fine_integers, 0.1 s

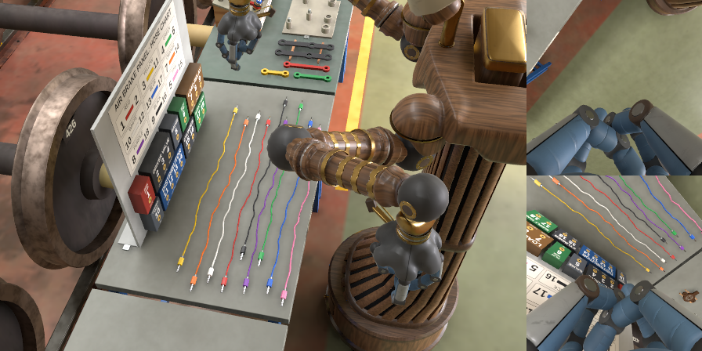R 641 6 610, 6 2 -100, 9 100 2, 0, tips 0 26 139, -27 3 105, 0 28 179, -28 0 179. L 112 747 693, 0 0 -100, 0 -100 0, 0, tips 0 -26 137, -27 -3 105, 0 -28 179, -27 0 179. Base. Camera 221 1337 1705, 17 -62 -77, -98 -22 -4
64088,593,61029,1334,30748,340,0,0,2600,13890,-2684,296,10541,1,2757,17881,-2761,3,17881,11234,74731,69338,31403,-22,-34,0,0,-2577,13710,-2697,-278,10529,0,-2750,17902,-2748,0,17902,0,0,0

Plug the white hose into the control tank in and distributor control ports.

64534,-2512,57160,2372,30169,725,0,0,3411,12256,-2540,1,11394,1,2708,17835,-2711,3,17835,11225,74687,69348,31422,-23,-24,0,0,-3404,12252,-2546,0,11302,0,-2720,17892,-2718,0,17892,6,11,3
